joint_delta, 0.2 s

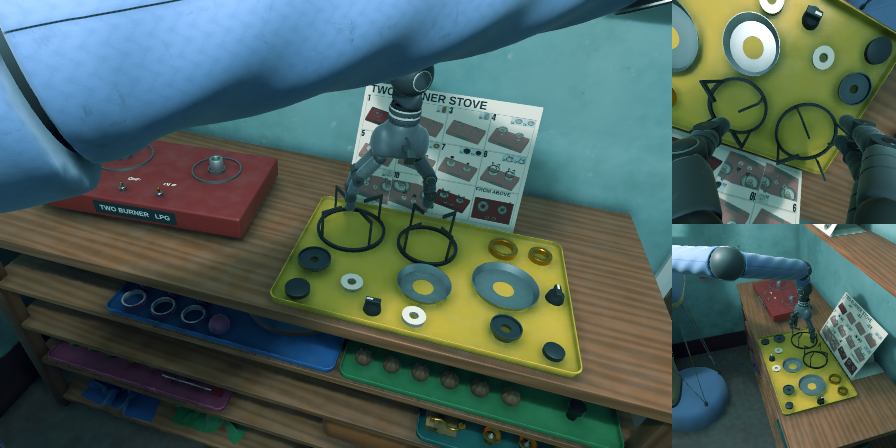R joints 106 49 -125 93 -66 10 20, 792 -432 142, -1 2 -100, -39 92 3, 143, tips 0 -84 177, 15 82 178, -15 81 178. Torso joints 752. Base. Camera 13 -562 677, 75 24 -61, 33 -94 5

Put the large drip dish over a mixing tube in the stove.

R509534479481502499437499i500500499m500500500 T501 B500500500
